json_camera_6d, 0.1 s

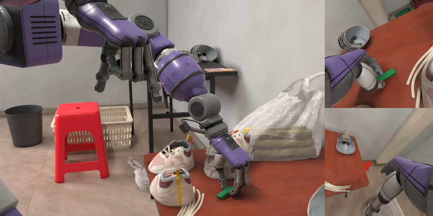R -58 -29 499, 0 96 29, 84 16 -52, 72, tips 15 -12 123, 16 105 124, 6 43 75, -10 40 66. L 175 208 803, 0 96 29, -69 -21 69, 12, tips 15 -33 124, 23 -60 125, 7 -60 125, -10 -40 59. Camera 444, 0 -96 -29
{"right": {"position": [-0.058, -0.029, 0.499], "rotation": [0.548, -0.240, 0.801, 0.836, 0.158, -0.525], "gripper": 0.072, "thumb": [0.015, -0.012, 0.123], "index": [0.016, 0.105, 0.124], "middle": [0.006, 0.043, 0.075], "ring": [-0.010, 0.040, 0.066]}, "left": {"position": [0.175, 0.208, 0.803], "rotation": [-0.722, 0.202, -0.662, -0.692, -0.208, 0.691], "gripper": 0.012, "thumb": [0.015, -0.033, 0.124], "index": [0.023, -0.060, 0.125], "middle": [0.007, -0.060, 0.125], "ring": [-0.010, -0.040, 0.059]}}

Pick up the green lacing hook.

{"right": {"position": [-0.056, -0.031, 0.502], "rotation": [0.541, -0.259, 0.800, 0.841, 0.158, -0.517], "gripper": 0.068, "thumb": [0.015, -0.008, 0.124], "index": [0.016, 0.101, 0.125], "middle": [0.006, 0.043, 0.075], "ring": [-0.010, 0.040, 0.066]}, "left": {"position": [0.175, 0.201, 0.802], "rotation": [-0.722, 0.202, -0.662, -0.692, -0.208, 0.691], "gripper": 0.000, "thumb": [0.017, -0.048, 0.119], "index": [0.022, -0.051, 0.122], "middle": [0.006, -0.053, 0.122], "ring": [-0.010, -0.041, 0.056]}}
